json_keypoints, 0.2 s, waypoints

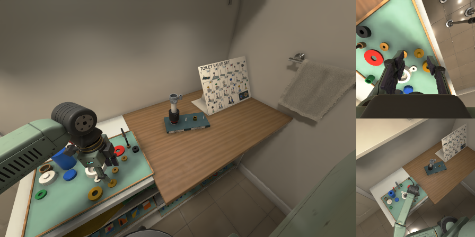R 572 35 886, 1 0 -100, -89 47 -1, 53. Base. Camera 228 -44 1342, 65 -40 -64, -52 -85 0
{"arm": {"points": [570.9, 35.4, 1006.3, 603.8, 18.0, 886.5, 539.4, 51.8, 886.0]}, "base": [0.0, 0.0, 0.000]}

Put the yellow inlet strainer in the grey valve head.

{"arm": {"points": [566.3, 47.2, 991.3, 598.6, 30.5, 871.3, 534.2, 64.4, 871.3]}}
